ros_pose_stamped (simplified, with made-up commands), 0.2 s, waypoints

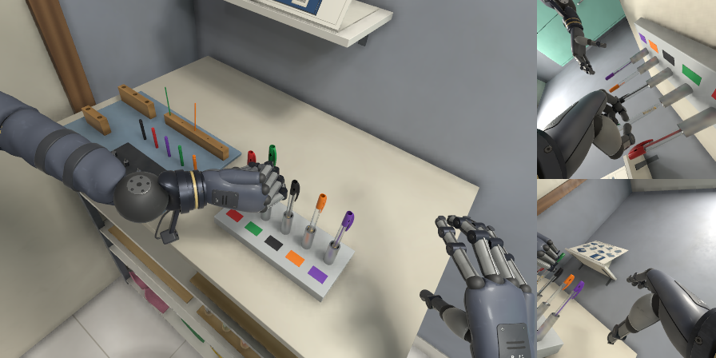R 541 -254 180, 67 61 -43, 32 28 90, 96, tips 15 -12 123, 21 106 124, 4 106 125, -13 107 122, -28 104 102. L 553 29 153, 99 7 -10, -7 100 0, 0, tips 18 -35 106, 19 -54 108, 6 -44 65, -10 -42 57, -22 -41 52. Base. Camera 214 -182 553, 58 38 -72, 61 -79 8
right_pose: {position: {x: 0.5414, y: -0.2536, z: 0.1804}, orientation: {x: 0.343, y: 0.772, z: 0.490, w: 0.217}}
right_gripper: {position: 0.0960}
right_thumb: {thumb_x: 0.0150, thumb_y: -0.0121, thumb_z: 0.1231}
right_index: {index_x: 0.0211, index_y: 0.1057, index_z: 0.1242}
right_middle: {middle_x: 0.0040, middle_y: 0.1064, middle_z: 0.1253}
right_ring: {ring_x: -0.0125, ring_y: 0.1067, ring_z: 0.1216}
right_little: {little_x: -0.0282, little_y: 0.1044, little_z: 0.1022}
left_pose: {position: {x: 0.5527, y: 0.0292, z: 0.1529}, orientation: {x: -0.027, y: 0.742, z: 0.024, w: 0.669}}
left_gripper: {position: 0.0000}
left_thumb: {thumb_x: 0.0180, thumb_y: -0.0346, thumb_z: 0.1061}
left_index: {index_x: 0.0194, index_y: -0.0543, index_z: 0.1079}
left_middle: {middle_x: 0.0062, middle_y: -0.0443, middle_z: 0.0651}
left_ring: {ring_x: -0.0101, ring_y: -0.0416, ring_z: 0.0575}
left_little: {little_x: -0.0216, little_y: -0.0411, little_z: 0.0522}
base: {forward: 0.0000, left: 0.0000, turn_left: 0.000}

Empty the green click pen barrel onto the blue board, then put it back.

right_pose: {position: {x: 0.5414, y: -0.2537, z: 0.1805}, orientation: {x: 0.343, y: 0.771, z: 0.490, w: 0.217}}
right_thumb: {thumb_x: 0.0149, thumb_y: -0.0120, thumb_z: 0.1231}
right_index: {index_x: 0.0211, index_y: 0.1056, index_z: 0.1243}
right_middle: {middle_x: 0.0039, middle_y: 0.1063, middle_z: 0.1253}
right_ring: {ring_x: -0.0126, ring_y: 0.1067, ring_z: 0.1216}
right_little: {little_x: -0.0282, little_y: 0.1043, little_z: 0.1022}
left_pose: {position: {x: 0.5531, y: 0.0290, z: 0.1597}, orientation: {x: -0.027, y: 0.742, z: 0.025, w: 0.669}}
left_thumb: {thumb_x: 0.0184, thumb_y: -0.0383, thumb_z: 0.1042}
left_index: {index_x: 0.0199, index_y: -0.0503, index_z: 0.1059}
left_middle: {middle_x: 0.0062, middle_y: -0.0442, middle_z: 0.0647}
left_ring: {ring_x: -0.0106, ring_y: -0.0420, ring_z: 0.0571}
left_little: {little_x: -0.0214, little_y: -0.0415, little_z: 0.0518}
base: {forward: 0.0001, left: 0.0000, turn_left: 0.000}
